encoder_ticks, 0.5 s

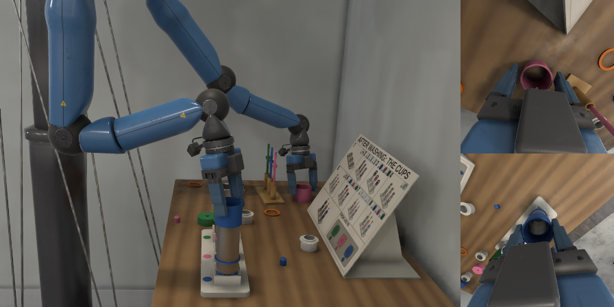R joints -7 -12 122 -8 -98 29, 402 -203 196, 22 -10 -97, -40 -91 0, 58. L joints 27 31 37 15 -66 -85, 561 395 41, 15 -20 -97, -79 -61 0, 77. Torso joints 818. Base. Camera 558 -1164 586, -16 95 -27, 98 17 3
1964,1915,3432,1962,936,2382,58,2350,2399,2474,2224,1297,1082,77,818,0,0,2048

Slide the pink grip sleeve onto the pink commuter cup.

1964,1915,3433,1962,935,2382,48,2351,2397,2477,2224,1295,1082,49,818,0,0,2048
